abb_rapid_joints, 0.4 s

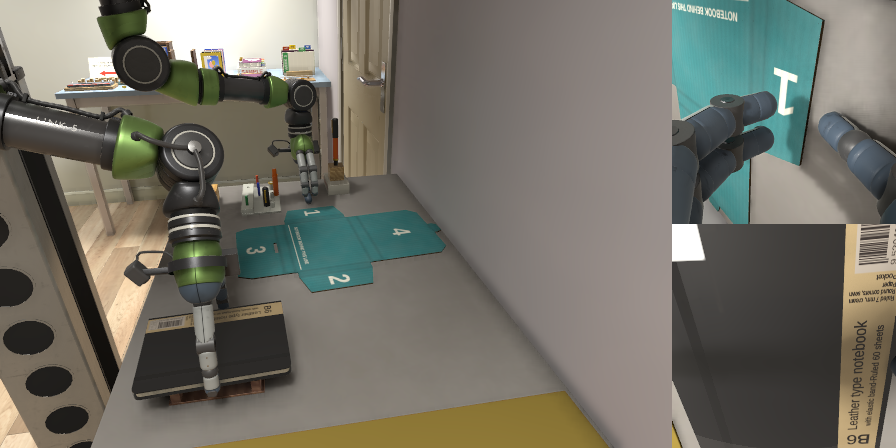R joints 7 -46 116 -41 -78 -73, 131 -296 54, 0 1 -100, 20 98 0, 126, tips 0 -76 144, 12 67 147, -12 67 147. L joints 3 0 80 5 -81 -105, 429 134 41, -13 -69 -71, 14 70 -71, 26, tips 0 30 149, 12 -13 147, -12 -13 147. Torso joints 778. Base. Camera 111 -755 453, 35 81 -47, 91 -41 -1
T_ROB_R: MoveAbsJ [6.9,-45.8,115.6,-40.6,-77.7,-73.4], vmax, fine, tool0;
T_ROB_R: g_MoveTo 126.1;
T_ROB_R: Set_thumb [0.0,-76.1,144.5];
T_ROB_R: Set_index [11.5,67.1,147.1];
T_ROB_R: Set_middle [-11.5,67.1,147.1];
T_ROB_L: MoveAbsJ [2.8,0.1,80.0,4.8,-81.3,-104.6], vmax, fine, tool0;
T_ROB_L: g_MoveTo 25.6;
T_ROB_L: Set_thumb [0.0,29.9,148.9];
T_ROB_L: Set_index [11.5,-12.8,146.7];
T_ROB_L: Set_middle [-11.5,-12.8,146.7];
Set_torso [778.2];
Set_base [0.0,0.0,0.0];

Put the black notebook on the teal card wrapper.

T_ROB_R: MoveAbsJ [-19.7,-43.3,115.8,-38.8,-85.2,-68.5], vmax, fine, tool0;
T_ROB_R: g_MoveTo 111.4;
T_ROB_R: Set_thumb [0.0,-43.3,152.5];
T_ROB_R: Set_index [11.5,40.5,150.3];
T_ROB_R: Set_middle [-11.5,40.5,150.4];
T_ROB_L: MoveAbsJ [2.2,-0.3,81.5,3.9,-82.0,-103.8], vmax, fine, tool0;
T_ROB_L: g_MoveTo 10.7;
T_ROB_L: Set_thumb [0.0,14.5,145.8];
T_ROB_L: Set_index [11.5,-13.1,146.8];
T_ROB_L: Set_middle [-11.5,-13.1,146.8];
